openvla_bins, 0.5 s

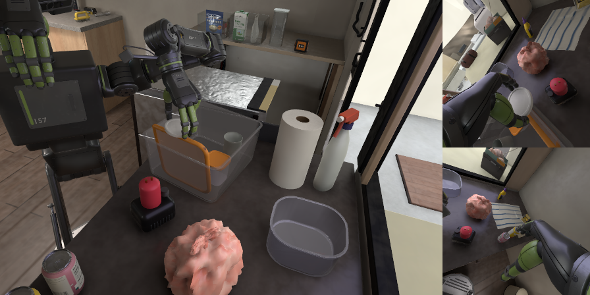R -352 -157 565, -8 80 59, 44 56 -71, 96, tips 15 -12 123, 21 106 124, 4 106 125, -13 107 122, -28 104 102. L -114 -61 742, -11 77 63, -63 -55 56, 72, tips 15 -3 124, 23 -90 126, 6 -90 125, -10 -43 56, -22 -42 51. Camera 676, 7 -80 -59

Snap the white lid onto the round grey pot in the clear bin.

128 128 128 128 128 128 255 128 128 128 128 128 128 128 128 128 128 128 128 128 128 128 161 70 191 132 131 133 152 128 128 128 128 128 128 128 128 128 128 128 128 128 128 128
